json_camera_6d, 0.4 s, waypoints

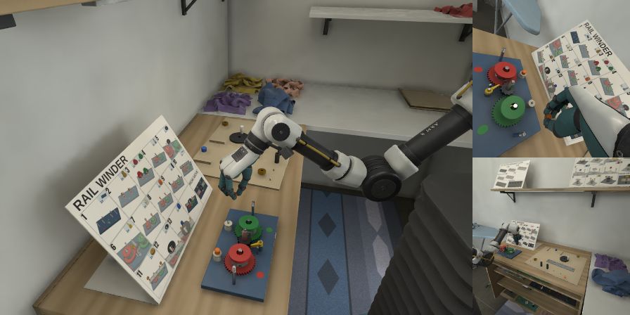R -2 99 835, -5 81 59, -89 24 -40, 4, tips 16 37 124, 24 55 125, 6 57 125, -10 43 56, -22 42 51. Base. Camera 642, 0 -84 -54
{"arm": {"position": [-0.002, 0.099, 0.835], "rotation": [0.459, 0.540, -0.705, -0.887, 0.237, -0.396], "gripper": 0.004, "thumb": [0.016, 0.037, 0.124], "index": [0.024, 0.055, 0.125], "middle": [0.006, 0.057, 0.125], "ring": [-0.010, 0.043, 0.056], "little": [-0.022, 0.042, 0.051]}, "base": [0.000, 0.000, 0.000]}

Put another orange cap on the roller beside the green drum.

{"arm": {"position": [-0.020, 0.149, 0.813], "rotation": [0.596, 0.501, -0.628, -0.802, 0.320, -0.505], "gripper": 0.000, "thumb": [0.015, 0.050, 0.120], "index": [0.023, 0.048, 0.123], "middle": [0.006, 0.048, 0.121], "ring": [-0.010, 0.043, 0.056], "little": [-0.022, 0.042, 0.051]}, "base": [0.000, 0.000, 0.000]}
